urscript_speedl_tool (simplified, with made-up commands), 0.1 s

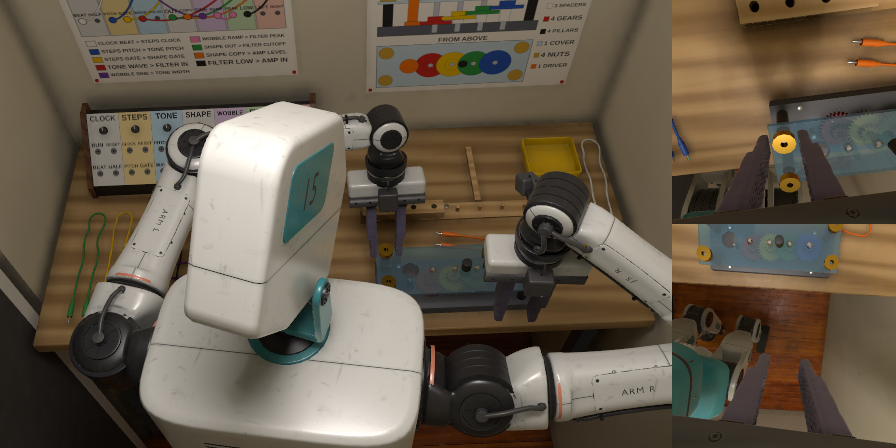R 234 909 473, 0 100 0, 100 0 -5, 36. L 59 1079 694, 2 97 -26, 100 0 6, 36. Base. Camera 1178, -2 82 57, 100 3 0

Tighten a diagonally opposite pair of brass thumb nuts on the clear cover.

right: speedl(in_tool([0.043, 0.013, 0.040, 0.00, 0.00, 0.00]), a=5)
right: rq_move(183)
left: speedl(in_tool([-0.011, 0.000, -0.039, 0.00, 0.00, 0.00]), a=5)
left: rq_move(183)
set_base([0.000, 0.000, 0.00])
